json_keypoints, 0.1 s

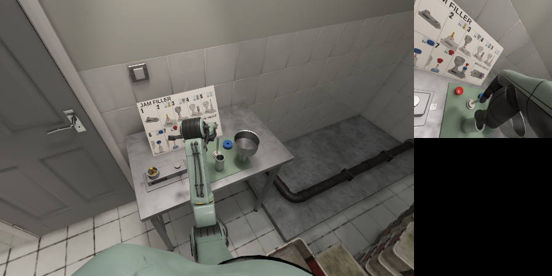R 476 448 194, 11 -12 -99, 81 58 3, 10, tips 19 36 149, 21 77 150, 8 52 89, -14 49 80. Base. Head 45 48. Camera 86 56 853, 48 47 -74, 70 -71 0
{"arm": {"points": [462.1, 461.8, 311.9, 463.9, 439.2, 193.1, 487.9, 456.4, 193.9], "thumb": [19.3, 35.9, 148.7], "index": [20.7, 77.2, 150.1], "middle": [8.2, 51.9, 89.5], "ring": [-13.5, 48.6, 79.5]}, "base": [0.0, 0.0, 0.000], "head": [0.779, 0.837]}

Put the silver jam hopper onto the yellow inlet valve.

{"arm": {"points": [505.9, 434.0, 321.7, 504.1, 414.9, 202.3, 528.3, 432.2, 202.9], "thumb": [19.3, 36.4, 148.9], "index": [20.6, 77.1, 150.1], "middle": [8.2, 52.0, 89.6], "ring": [-13.5, 48.4, 78.9]}, "base": [0.1, 0.0, 0.000], "head": [0.777, 0.837]}
